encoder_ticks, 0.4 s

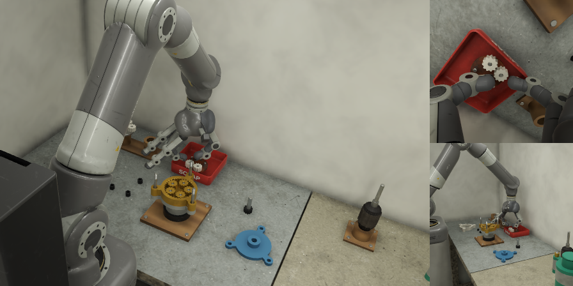R joints 7 26 7 107 -18 55 -143, 574 -3 51, -1 2 -100, -65 76 2, 19, tips 0 -22 158, 30 125 157, 0 20 160, -30 125 157. Torso joints 655. Camera -376 -415 853, 77 28 -58, 41 -90 11
2127,2347,2132,3271,1846,2675,417,19,0,-22,158,30,125,157,0,20,160,-30,125,157,655

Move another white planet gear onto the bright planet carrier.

2126,2351,2132,3272,1847,2669,420,19,0,-22,158,30,125,157,0,20,160,-30,125,157,654
